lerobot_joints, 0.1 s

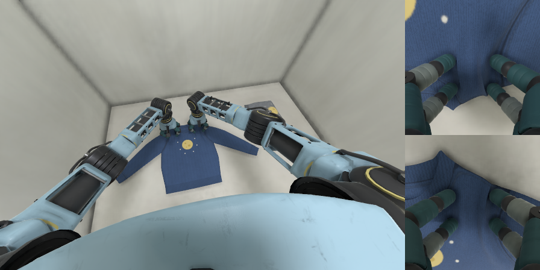R joints 55 6 -73 45 56 -74 129, 541 -70 816, 0 0 -100, 1 -100 0, 35, tips 19 -25 131, 19 26 131, -19 27 131, -19 -25 131. L joints 46 5 -54 50 -141 81 125, 537 84 816, 0 0 -100, 0 100 0, 35, tips 19 26 131, 19 -26 131, -19 -26 131, -19 25 131. Torso joints 796. Base. Camera 119 -13 1479, 49 -10 -87, -19 -98 0
{"right_j1.pos": 55.3, "right_j2.pos": 5.6, "right_j3.pos": -73.4, "right_j4.pos": 45.5, "right_j5.pos": 56.5, "right_j6.pos": -74.2, "right_j7.pos": 129.1, "right_grip.pos": 31, "right_thumb_x.pos": 18.5, "right_thumb_y.pos": -25.3, "right_thumb_z.pos": 131.4, "right_index_x.pos": 18.6, "right_index_y.pos": 25.8, "right_index_z.pos": 131.3, "right_middle_x.pos": -18.6, "right_middle_y.pos": 27.0, "right_middle_z.pos": 131.3, "right_ring_x.pos": -18.6, "right_ring_y.pos": -25.3, "right_ring_z.pos": 131.1, "left_j1.pos": 46.4, "left_j2.pos": 4.8, "left_j3.pos": -53.7, "left_j4.pos": 49.6, "left_j5.pos": -141.2, "left_j6.pos": 80.9, "left_j7.pos": 124.6, "left_grip.pos": 31, "left_thumb_x.pos": 18.6, "left_thumb_y.pos": 25.6, "left_thumb_z.pos": 131.3, "left_index_x.pos": 18.6, "left_index_y.pos": -25.8, "left_index_z.pos": 131.2, "left_middle_x.pos": -18.6, "left_middle_y.pos": -25.7, "left_middle_z.pos": 131.2, "left_ring_x.pos": -18.6, "left_ring_y.pos": 25.4, "left_ring_z.pos": 131.2, "t1.pos": 796.3, "forward.pos": 0.0, "left.pos": 0.0, "turn_left.pos": 0.0}

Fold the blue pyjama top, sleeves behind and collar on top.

{"right_j1.pos": 55.3, "right_j2.pos": 4.4, "right_j3.pos": -73.4, "right_j4.pos": 44.0, "right_j5.pos": 56.4, "right_j6.pos": -73.9, "right_j7.pos": 128.9, "right_grip.pos": 21, "right_thumb_x.pos": 18.5, "right_thumb_y.pos": -19.2, "right_thumb_z.pos": 131.4, "right_index_x.pos": 18.6, "right_index_y.pos": 19.8, "right_index_z.pos": 131.3, "right_middle_x.pos": -18.6, "right_middle_y.pos": 22.0, "right_middle_z.pos": 131.2, "right_ring_x.pos": -18.6, "right_ring_y.pos": -20.3, "right_ring_z.pos": 131.1, "left_j1.pos": 46.7, "left_j2.pos": 3.9, "left_j3.pos": -53.9, "left_j4.pos": 48.2, "left_j5.pos": -141.4, "left_j6.pos": 80.4, "left_j7.pos": 124.6, "left_grip.pos": 22, "left_thumb_x.pos": 18.6, "left_thumb_y.pos": 19.6, "left_thumb_z.pos": 131.3, "left_index_x.pos": 18.6, "left_index_y.pos": -20.8, "left_index_z.pos": 131.2, "left_middle_x.pos": -18.6, "left_middle_y.pos": -20.7, "left_middle_z.pos": 131.2, "left_ring_x.pos": -18.6, "left_ring_y.pos": 20.4, "left_ring_z.pos": 131.2, "t1.pos": 796.0, "forward.pos": -0.2, "left.pos": 0.1, "turn_left.pos": 0.0}
